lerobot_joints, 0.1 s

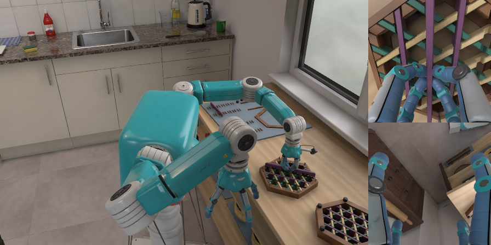R joints 169 108 -129 110 120 -115 -1, 303 -445 345, 0 0 -100, 83 56 0, 126, tips 0 -73 123, 72 0 123, 0 72 123, -72 0 123. L joints 91 36 -82 78 -88 79 -1, 545 111 49, 4 -2 -100, 48 -87 4, 9, tips 0 12 122, 11 0 122, 0 -11 122, -11 0 122. Torso joints 316. Base. Camera 293 -1094 974, -14 85 -51, 99 15 -3
{"right_j1.pos": 169.1, "right_j2.pos": 108.0, "right_j3.pos": -128.7, "right_j4.pos": 110.1, "right_j5.pos": 120.2, "right_j6.pos": -115.1, "right_j7.pos": -0.8, "right_grip.pos": 100, "right_thumb_x.pos": 0.0, "right_thumb_y.pos": -72.6, "right_thumb_z.pos": 123.2, "right_index_x.pos": 72.4, "right_index_y.pos": 0.0, "right_index_z.pos": 123.3, "right_middle_x.pos": 0.0, "right_middle_y.pos": 72.4, "right_middle_z.pos": 123.3, "right_ring_x.pos": -72.4, "right_ring_y.pos": 0.0, "right_ring_z.pos": 123.3, "left_j1.pos": 91.4, "left_j2.pos": 36.4, "left_j3.pos": -82.3, "left_j4.pos": 78.0, "left_j5.pos": -87.5, "left_j6.pos": 78.7, "left_j7.pos": -1.1, "left_grip.pos": 7, "left_thumb_x.pos": 0.0, "left_thumb_y.pos": 11.5, "left_thumb_z.pos": 121.9, "left_index_x.pos": 11.1, "left_index_y.pos": 0.0, "left_index_z.pos": 122.1, "left_middle_x.pos": 0.0, "left_middle_y.pos": -11.3, "left_middle_z.pos": 122.0, "left_ring_x.pos": -11.4, "left_ring_y.pos": 0.0, "left_ring_z.pos": 122.3, "t1.pos": 315.7, "forward.pos": 0.0, "left.pos": 0.0, "turn_left.pos": 0.0}

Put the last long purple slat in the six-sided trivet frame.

{"right_j1.pos": 169.1, "right_j2.pos": 108.0, "right_j3.pos": -128.7, "right_j4.pos": 110.2, "right_j5.pos": 120.2, "right_j6.pos": -115.1, "right_j7.pos": -0.8, "right_grip.pos": 100, "right_thumb_x.pos": 0.0, "right_thumb_y.pos": -72.5, "right_thumb_z.pos": 123.2, "right_index_x.pos": 72.3, "right_index_y.pos": 0.0, "right_index_z.pos": 123.3, "right_middle_x.pos": 0.0, "right_middle_y.pos": 72.3, "right_middle_z.pos": 123.3, "right_ring_x.pos": -72.3, "right_ring_y.pos": 0.0, "right_ring_z.pos": 123.3, "left_j1.pos": 91.1, "left_j2.pos": 36.2, "left_j3.pos": -82.4, "left_j4.pos": 77.8, "left_j5.pos": -87.8, "left_j6.pos": 78.4, "left_j7.pos": -1.3, "left_grip.pos": 0, "left_thumb_x.pos": 0.0, "left_thumb_y.pos": 1.6, "left_thumb_z.pos": 116.8, "left_index_x.pos": -4.4, "left_index_y.pos": 0.5, "left_index_z.pos": 112.9, "left_middle_x.pos": 0.0, "left_middle_y.pos": 3.9, "left_middle_z.pos": 113.3, "left_ring_x.pos": 5.0, "left_ring_y.pos": 0.5, "left_ring_z.pos": 112.9, "t1.pos": 315.8, "forward.pos": 0.0, "left.pos": 0.1, "turn_left.pos": 0.0}
